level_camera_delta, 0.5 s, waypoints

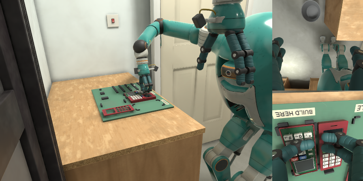R 32 327 886, 7 98 -21, 32 -22 -92, 12, tips 0 -15 129, 12 15 131, -12 14 131. L 198 112 434, 0 100 0, -31 0 95, 126, tips 0 75 145, 12 -74 147, -12 -74 147. Base. Camera 354, -2 33 94, 100 5 0

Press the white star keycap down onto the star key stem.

R512485503505500501502t500498501i500500500m500500500 L499499500 B500500500
